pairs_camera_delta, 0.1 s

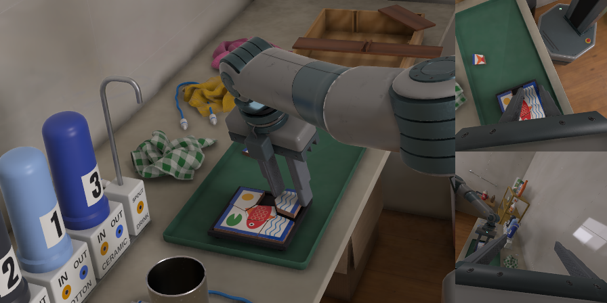R 135 -496 1265, -76 55 -36, -65 -65 39, 128. L 100 64 1200, 26 67 69, 80 25 -55, 41. Base. Camera 739, -9 -85 -52

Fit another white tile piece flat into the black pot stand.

R: position x=+0 y=+0 z=+0 rotation rx=+0.0 ry=+0.0 rz=+0.1 | L: position x=+0 y=+1 z=+2 grip=-5 | base forward=+0 left=+0 turn_left=+0.0
